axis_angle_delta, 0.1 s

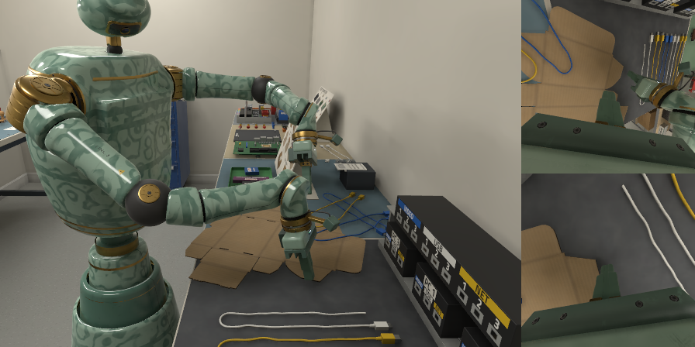R 620 -90 835, 26 1 -97, -1 -100 -2, 0. L 571 81 972, 20 -45 -87, 1 -89 46, 0. Base. Camera 748 -819 1340, -30 89 -34, 94 33 2

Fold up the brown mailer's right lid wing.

right position: 0.0 0.0 0.0; gripper: 0.0
left position: 1.5 1.0 -4.9; rotation: -0.89 -0.42 0.17 5.8; gripper: 0.0
base: 0.0 0.0 0.0
